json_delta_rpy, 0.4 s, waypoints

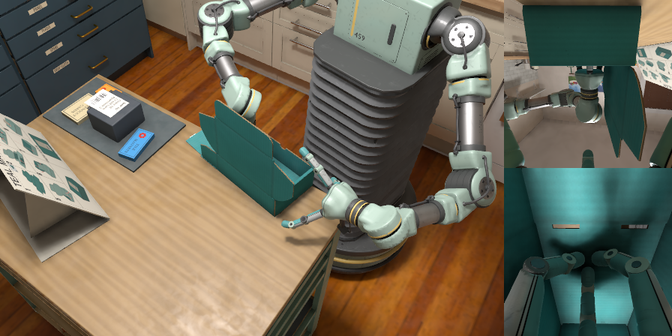R 523 -78 15, 1 0 -100, -86 50 0, 12, tips 0 -14 144, 13 7 144, -13 7 144. L 518 128 112, 0 -97 -24, 87 12 -49, 142, tips 0 108 127, 94 -54 130, -96 -55 129. Base. Camera 1103 551 1031, -44 -46 -77, -71 70 -1

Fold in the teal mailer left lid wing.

{"right": {"position": {"x": -0.3, "y": -1.6, "z": -7.7}, "rotation": {"roll": -0.1, "pitch": 0.5, "yaw": 0.0}, "grip": 0.28, "thumb": {"thumb_x": 0.0, "thumb_y": -17.4, "thumb_z": 6.8}, "index": {"index_x": 8.5, "index_y": 6.3, "index_z": 4.3}, "middle": {"middle_x": -10.8, "middle_y": 6.6, "middle_z": 4.7}}, "left": {"position": {"x": 1.3, "y": -1.3, "z": -1.4}, "rotation": {"roll": 0.0, "pitch": 0.0, "yaw": -0.1}, "thumb": {"thumb_x": 0.0, "thumb_y": 1.2, "thumb_z": -1.1}, "index": {"index_x": 1.4, "index_y": -1.7, "index_z": -2.2}, "middle": {"middle_x": 0.7, "middle_y": 0.6, "middle_z": 0.5}}, "base": {"forward": 0.2, "left": 0.1, "turn_left": 0.0}}
